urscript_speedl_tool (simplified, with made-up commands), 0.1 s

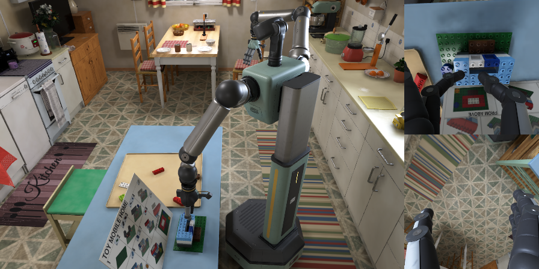R 344 716 1994, 0 100 0, -76 0 -65, 126, tips 0 -75 145, 23 74 147, 0 74 147, -23 74 147. L -80 996 858, 0 100 -4, -20 -4 -98, 21, tips 0 20 145, 23 -101 131, 0 -19 147, -23 -99 132. Base. Camera 1112, -2 56 83, 100 3 0

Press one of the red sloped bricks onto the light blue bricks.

right: speedl(in_tool([0.000, 0.000, 0.000, 0.00, 0.00, 0.00]), a=5)
right: rq_move(0)
right: set_thumb([0.000, 0.000, 0.000])
right: set_index([0.000, 0.000, 0.000])
right: set_middle([0.000, 0.000, 0.000])
right: set_ring([0.000, 0.000, 0.000])
left: speedl(in_tool([-0.074, -0.078, -0.025, 0.02, -0.02, 1.29]), a=5)
left: rq_move(179)
left: set_thumb([0.000, 0.034, 0.000])
left: set_index([0.000, 0.000, 0.000])
left: set_middle([0.000, -0.035, 0.000])
left: set_ring([0.000, 0.000, 0.000])
set_base([0.000, 0.000, 0.00])
